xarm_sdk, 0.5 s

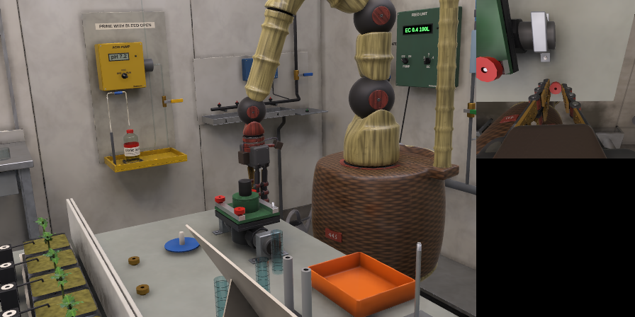R 315 -196 56, -1 1 -100, -16 -99 0, 25. Camera 1183 867 513, -59 -78 -23, -79 61 -5
arm.set_servo_cartesian([314.9, -196.0, 56.0, -179.8, 0.9, -9.1])
arm.set_gripper_position(162)

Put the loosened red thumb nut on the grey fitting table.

arm.set_servo_cartesian([314.1, -194.7, 26.2, -180.0, 0.4, -17.4])
arm.set_gripper_position(260)
